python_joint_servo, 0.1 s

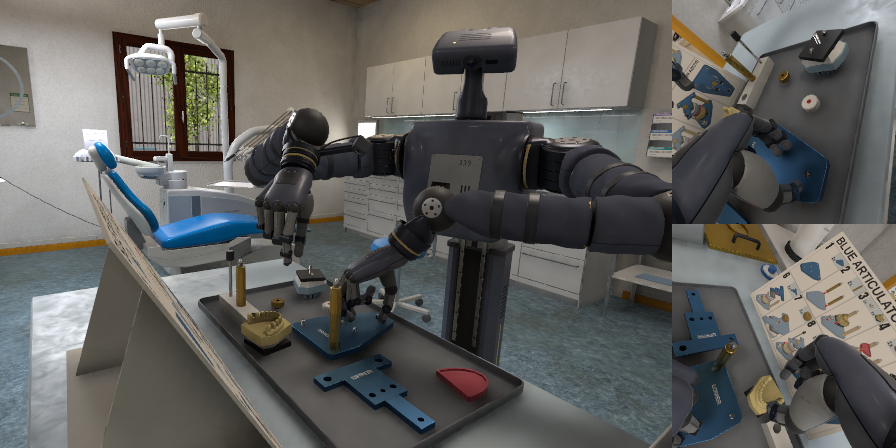R joints 81 31 -69 101 60 -80 43, 581 -57 152, 0 0 -100, 92 40 0, 17, tips 15 24 124, 15 70 125, 6 43 74, -10 40 66, -21 39 59. L joints 77 37 -87 114 66 -55 20, 465 11 32, 0 0 -100, -49 87 1, 38, tips 15 -20 124, 23 -74 125, 6 -73 125, -10 -41 65, -21 -39 58. Torso joints 655. Camera 1031 389 330, -76 -61 -20, -63 77 3
right.servo_j([1.415, 0.546, -1.208, 1.761, 1.052, -1.389, 0.743])
right.gripper.move(0.017)
right.move_thumb(0.015, 0.024, 0.124)
right.move_index(0.015, 0.070, 0.125)
right.move_middle(0.006, 0.043, 0.074)
right.move_ring(-0.010, 0.040, 0.066)
right.move_little(-0.021, 0.039, 0.059)
left.servo_j([1.345, 0.641, -1.526, 1.991, 1.160, -0.952, 0.358])
left.gripper.move(0.038)
left.move_thumb(0.015, -0.020, 0.124)
left.move_index(0.023, -0.074, 0.125)
left.move_middle(0.006, -0.073, 0.125)
left.move_ring(-0.010, -0.041, 0.065)
left.move_little(-0.021, -0.039, 0.058)
torso.move(0.655)

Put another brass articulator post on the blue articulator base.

right.servo_j([1.402, 0.673, -1.187, 1.787, 1.101, -1.366, 0.676])
right.gripper.move(0.018)
right.move_thumb(0.015, 0.023, 0.124)
right.move_ring(-0.010, 0.041, 0.066)
left.servo_j([1.345, 0.642, -1.526, 1.991, 1.161, -0.950, 0.356])
left.gripper.move(0.039)
left.move_thumb(0.015, -0.021, 0.125)
left.move_middle(0.006, -0.074, 0.125)
torso.move(0.654)
